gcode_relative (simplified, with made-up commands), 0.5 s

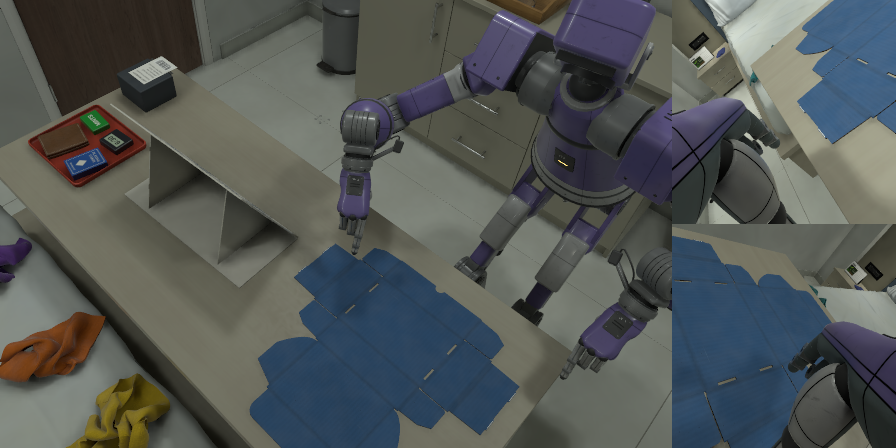R 512 -200 124, 0 0 -100, 78 63 0, 70, tips 15 -11 123, 15 104 124, 6 43 74, -10 40 66. L 403 299 108, 0 0 -100, -100 4 0, 70, tips 15 11 123, 15 -104 124, 6 -43 74, -10 -40 66. Base. Camera 1121 340 1121, -45 -45 -77, -73 69 3

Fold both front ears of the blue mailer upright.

T1 G91 G1 X-9.3 Y4.7 Z-7.0 A-0.1 B-0.2 C11.7 S36.2
T1 M100 (thumb) -0.7 19.5 -12.5
T1 M100 (index) 0.1 -21.2 -16.2
T2 G91 G1 X18.1 Y-41.3 Z-1.1 A-0.3 B-0.1 C-19.0 S36.1
T2 M100 (thumb) -0.8 -19.5 -12.5
T2 M100 (index) 0.0 21.2 -16.2
